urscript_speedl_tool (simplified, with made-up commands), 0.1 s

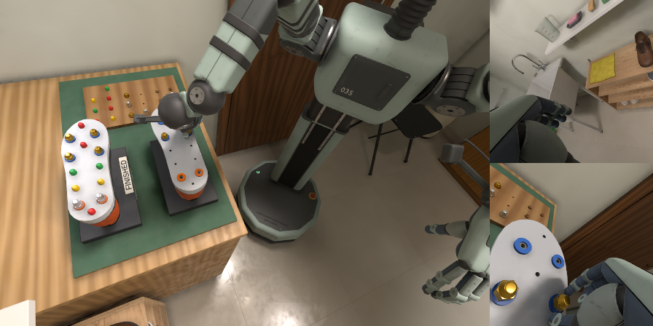R -73 547 430, 0 100 -1, 17 1 99, 14, tips 12 20 105, 13 58 105, 5 36 62, -8 34 55. L 351 358 74, 0 100 0, 38 0 92, 81, tips 13 10 103, 18 -89 104, 3 -89 105, -11 -90 102. Base. Camera 737, 13 84 52, 99 -15 0

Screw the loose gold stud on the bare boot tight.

right: speedl(in_tool([0.004, 0.004, -0.001, -0.01, 0.03, -2.00]), a=5)
right: rq_move(209)
right: set_thumb([0.000, 0.000, 0.000])
right: set_index([0.000, 0.000, 0.000])
right: set_middle([0.000, 0.000, 0.000])
right: set_ring([0.000, 0.000, 0.000])
left: speedl(in_tool([0.004, 0.003, -0.002, 0.00, 0.00, 0.00]), a=5)
left: rq_move(0)
left: set_thumb([0.000, 0.000, 0.000])
left: set_index([0.000, 0.000, 0.000])
left: set_middle([0.000, 0.000, 0.000])
left: set_ring([0.000, 0.000, 0.000])
set_base([0.000, 0.000, 0.00])
